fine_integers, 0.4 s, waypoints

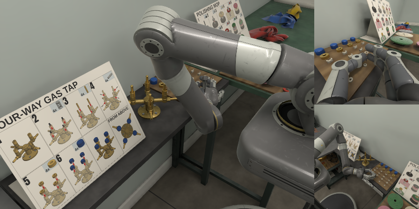R 489 -241 52, 57 -80 -16, -82 -58 -3, 0, tips 0 -12 175, 30 4 176, 0 11 178, -30 98 175. Base. Camera 8 666 727, 49 -62 -61, -79 -62 0
48868,-24122,5182,17906,-9576,15561,0,0,-1214,17516,3034,421,17577,0,1056,17830,-3034,9827,17550,0,0,0

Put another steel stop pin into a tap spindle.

46960,-23327,9838,15976,-12932,15101,0,0,-714,17316,3034,463,17596,0,256,17531,-3034,9927,17450,7,0,6
